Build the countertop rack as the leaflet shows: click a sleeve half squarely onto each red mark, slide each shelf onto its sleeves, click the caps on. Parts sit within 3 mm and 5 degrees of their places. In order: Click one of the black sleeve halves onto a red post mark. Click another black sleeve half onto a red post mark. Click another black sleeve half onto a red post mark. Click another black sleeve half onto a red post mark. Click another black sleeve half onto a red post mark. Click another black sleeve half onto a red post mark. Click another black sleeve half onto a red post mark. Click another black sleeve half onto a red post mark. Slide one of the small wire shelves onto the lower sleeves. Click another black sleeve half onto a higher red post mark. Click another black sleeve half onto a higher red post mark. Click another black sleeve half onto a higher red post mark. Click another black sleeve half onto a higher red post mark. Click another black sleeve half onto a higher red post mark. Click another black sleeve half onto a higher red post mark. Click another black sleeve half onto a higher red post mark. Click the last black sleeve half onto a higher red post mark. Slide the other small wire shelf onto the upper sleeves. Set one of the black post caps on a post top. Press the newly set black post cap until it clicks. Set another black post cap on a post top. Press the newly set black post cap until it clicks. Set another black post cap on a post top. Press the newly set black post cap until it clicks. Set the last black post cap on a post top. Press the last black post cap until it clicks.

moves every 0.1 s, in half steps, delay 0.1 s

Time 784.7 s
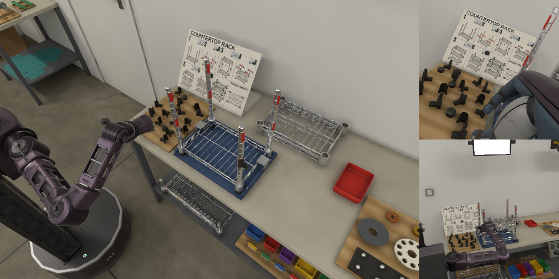C549 R425686427487590541569478569013t512521605i513557606m506536562r492534555l482533550e385681340

B503525500
B502516500
B500507500
B502503500
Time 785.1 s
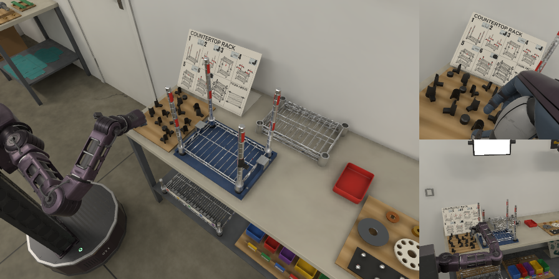C549 R418686434487590541569478569013t512521605i513557606m506536562r492534555l482533550e376681348

B508505500
B515509500
B522514500
B529518500
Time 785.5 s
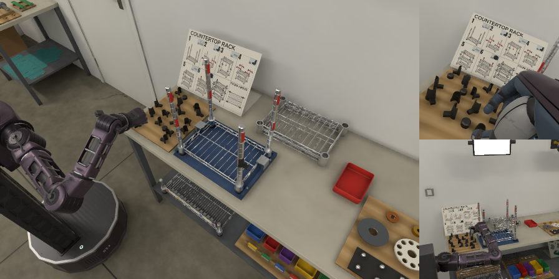C549 R419686438487590541569478569013t512521605i513557606m506536562r492534555l482533550e377681351

B536522500
B541525500
B546528500
B550530500
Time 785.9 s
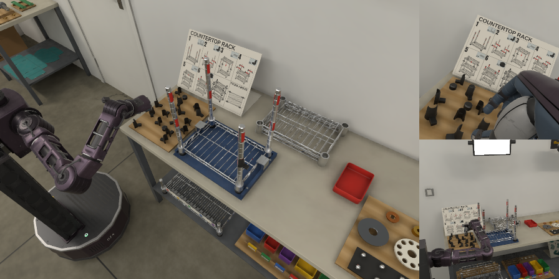C549 R421686456487590541569478569013t512521605i513557606m506536562r492534555l482533550e378681368

B554533500
B558535500
B560537500
B561537501
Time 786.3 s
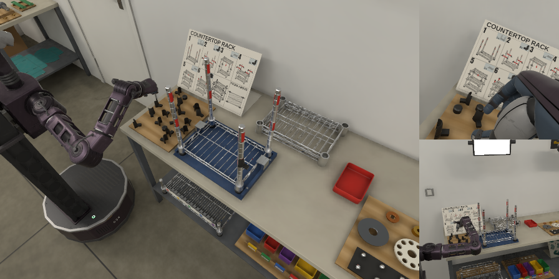C549 R423686484487590541569478569013t512521605i513557606m506536562r492534555l482533550e381681394

B562538501
B562537500
B562538500
B561537500
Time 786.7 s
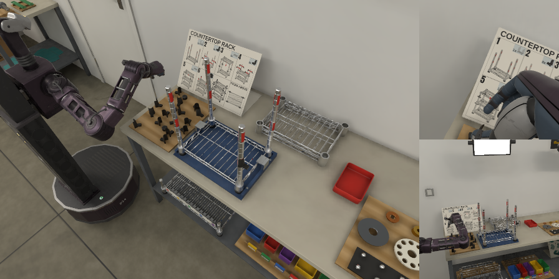C549 R427686514487590541568478569013t512521605i513557606m506536562r492534555l482533550e384681425

B558536500
B556534500
B552532500
B547528500
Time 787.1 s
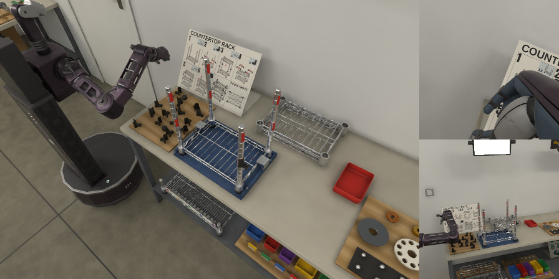C549 R430686543487590541568478569013t512521605i513557606m506536562r492534555l482533550e387681454

B543526500
B536522500
B530518500
B525515500
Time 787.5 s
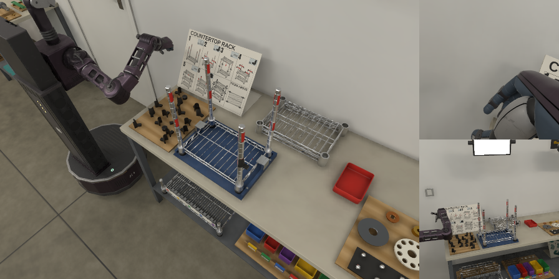C549 R432686563487590541568478570013t512521605i513557606m506536562r492534555l482533550e389681475

B518511500
B510507500
hold
hold
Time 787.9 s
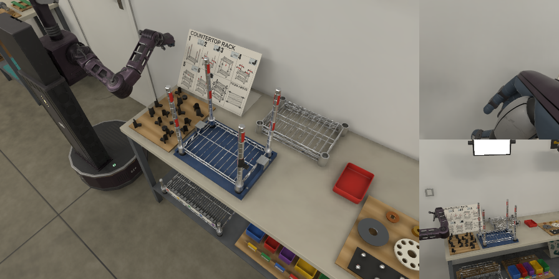C549 R433686571487590541568478570013t512521605i513557606m506536562r492534555l482533550e390681485

hold
hold
hold
R494508476498502501500
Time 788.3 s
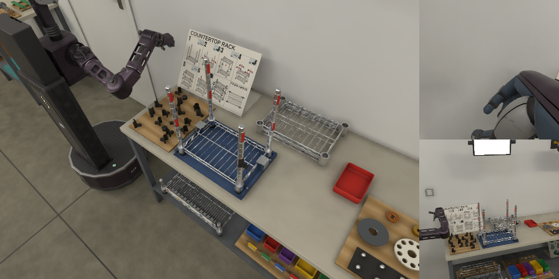C549 R432686571487590541568478569013t512521605i513557606m506536562r492534555l482533550e390681485

R490516444497506502500
R488524415495510503500
R485528400494512506500
R485530393494512506500e427526454
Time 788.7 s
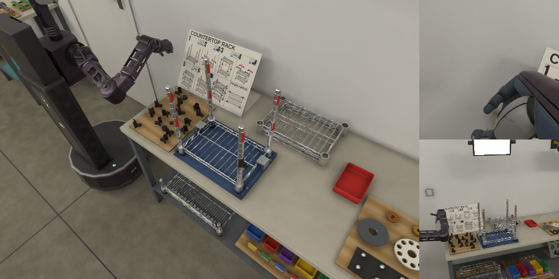C549 R431690558488591540572481566013t512521605i513557606m506536562r492534555l482533550e384683479

R488530393492512505500
R491530394492512505500e428502463
R493528393490514507500e432492468
R495524393487516506500e434476471
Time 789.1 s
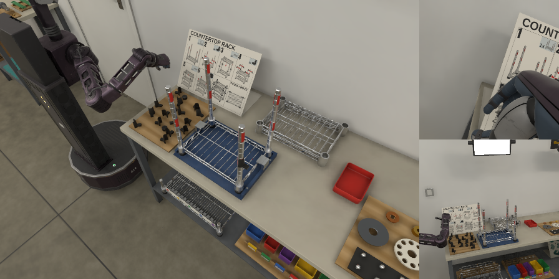C549 R429696536487592537578487560013t512521605i513557606m506536562r492534555l482533550e369687471

R500524393487518506500e440474477
R504520392484520505500e450458482
R509516392483522506500e462464489
R514508396478526507500
